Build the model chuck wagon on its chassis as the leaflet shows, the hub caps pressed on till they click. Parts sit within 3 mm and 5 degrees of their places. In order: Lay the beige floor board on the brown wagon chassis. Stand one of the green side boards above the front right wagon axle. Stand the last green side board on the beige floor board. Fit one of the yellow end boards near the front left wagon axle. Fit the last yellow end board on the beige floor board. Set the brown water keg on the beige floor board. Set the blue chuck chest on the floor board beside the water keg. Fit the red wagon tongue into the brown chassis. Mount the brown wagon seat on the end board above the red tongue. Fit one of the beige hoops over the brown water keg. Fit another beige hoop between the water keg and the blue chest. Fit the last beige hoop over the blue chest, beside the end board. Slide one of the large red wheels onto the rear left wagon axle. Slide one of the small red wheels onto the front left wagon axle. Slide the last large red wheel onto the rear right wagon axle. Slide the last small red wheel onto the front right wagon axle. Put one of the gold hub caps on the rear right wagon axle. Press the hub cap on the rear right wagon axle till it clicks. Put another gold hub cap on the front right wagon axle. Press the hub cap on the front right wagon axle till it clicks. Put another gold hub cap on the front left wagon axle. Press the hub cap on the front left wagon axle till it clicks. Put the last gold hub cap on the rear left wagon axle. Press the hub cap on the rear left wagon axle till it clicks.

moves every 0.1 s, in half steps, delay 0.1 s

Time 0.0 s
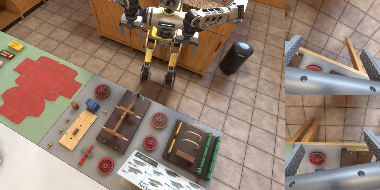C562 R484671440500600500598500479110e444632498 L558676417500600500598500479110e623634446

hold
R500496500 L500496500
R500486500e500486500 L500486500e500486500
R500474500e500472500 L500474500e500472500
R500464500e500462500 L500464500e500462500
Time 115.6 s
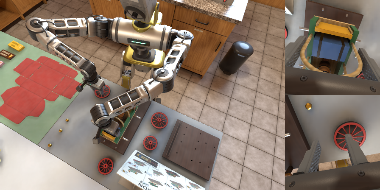C562 R434711366500600500411500545045e377631403 L459699303500600499411500545095e521640341

L500510500
L500510500500498500500
L500508500500498500500
hold
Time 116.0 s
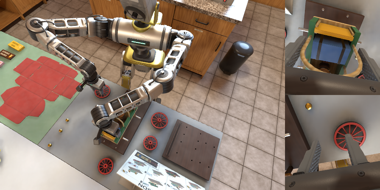C562 R434711366500600500411500545045e377631403 L459701303500600499410500543095e521641341

hold
L500502500500500500513
hold
hold
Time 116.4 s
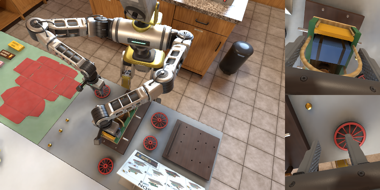C562 R434711366500600500411500545045e377631403 L459701303499600499410500543108e521641341

hold
L500494500
L500486500
L500472500
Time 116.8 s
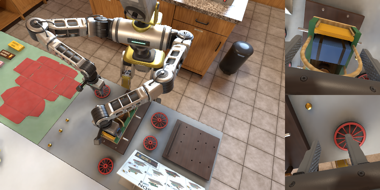C562 R434711366500600500411500545045e377631403 L459700303500600499410500543108e521641341

L500460500
L500450500
L500444500
L504442502501504498500
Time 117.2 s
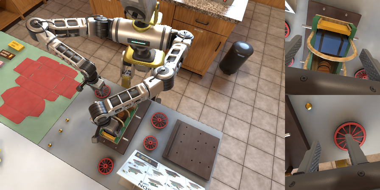C562 R434711366500600500411500545045e377631403 L459689303499600499410500543108e521636342

L511440506503512499500
L529444513504526497500e529458497
L555454525506542497500e560460485
L576472532507554495460
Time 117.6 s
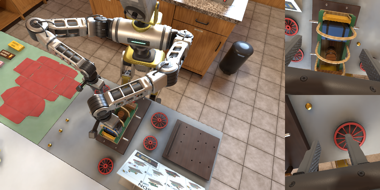C562 R434711366500600500411500545045e377631403 L466677307501600502420500560108e527628341

L589492537508560493460
L596510541507564490460
L598524542506564489474
L596532541505564491500
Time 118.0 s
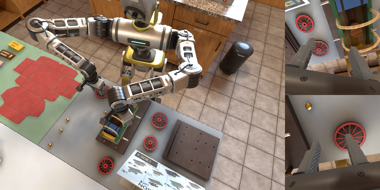C562 R434711366500600500411500545045e377631403 L486678315509600504456501590046e549626338

L593540539505564491500
L590546535504562488500
L587554533502562488500
L580560532499564488500
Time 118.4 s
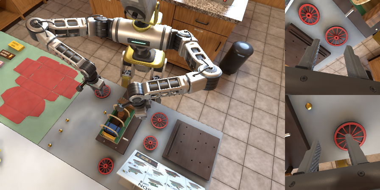C562 R434711366500600500411500545045e377631403 L506688324518598499503500600046e567630338

L577566530499564490500e562520511
L570572526499562490500
L563578523497562489500
L554584518496562491500
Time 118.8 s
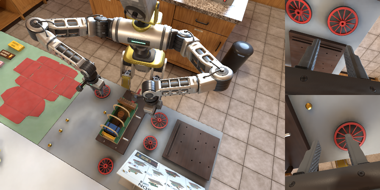C562 R434711366500600500411500545045e377631403 L521704330522597487550500587046e580635341

L542590514495562493500
L531590510495558493500
L520586504494552494500
L511570501493540496500e503526499
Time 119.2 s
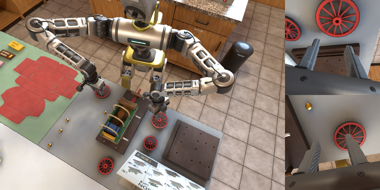C562 R434711366500600500411500545045e377631403 L529724332518595474583500556046e585645342

L504548500496524498500
L500526500498512499500
hold
hold
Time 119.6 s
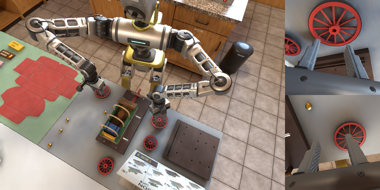C562 R434711366500600500411500545045e377631403 L529731332516594469589500546046e585647342

hold
L500510500
L500522500
L500536500
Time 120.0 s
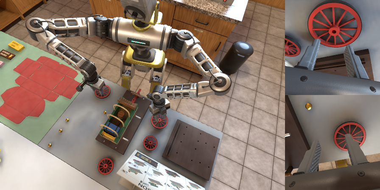C562 R434711366500600500411500545045e377631403 L529733332516594470589500546046e584649342

L498542499
L498536499
L500524500
L502512501
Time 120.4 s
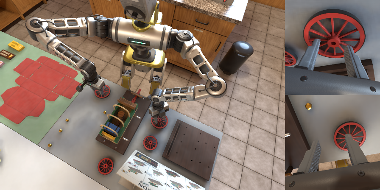C562 R434711366500600500411500545045e377631403 L529741332516594469589500546046e582653341

hold
hold
hold
L498500499500500500465
hold
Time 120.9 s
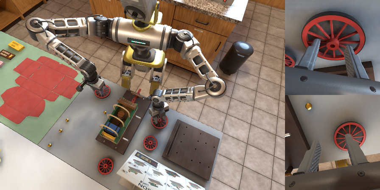C562 R434711366500600500411500545045e377631403 L529741332516594470589500546043e582653341

L500500500
hold
L500496500501500503500
L498490499
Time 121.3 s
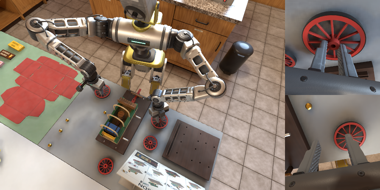C562 R434711366500600500411500545045e377631403 L529741332516594470589500546021e583653341

L491480495505498512500
L480472487513498523500
L467468477519500536500
L454468471524502547500
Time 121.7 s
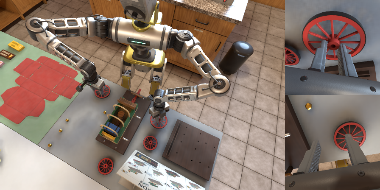C562 R434711366500600500411500545045e377631403 L526736330504597476588508547021e590650345

L447468464526500553500
L443472458528500554500
L440474456527500555500
L441476454527500555500
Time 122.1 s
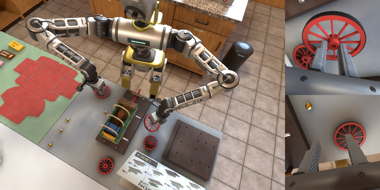C562 R434711366500600500411500545045e377631403 L514730322465594495580532551021e596652349

L441476454527500555500
L441476454527500555500
L443476453529502556500
L444478452528502558500
